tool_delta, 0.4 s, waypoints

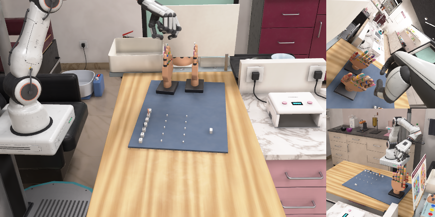R -2 556 1579, 4 97 -24, 95 -11 -28, 7, tips 25 46 154, 25 87 156, 9 61 105, -14 57 94, -30 56 85. Base. Camera 823, -1 50 87, 100 2 0

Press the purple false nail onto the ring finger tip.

R500500503500500500501t500500500i500500500m500500500r500500500l500500500 B500500500
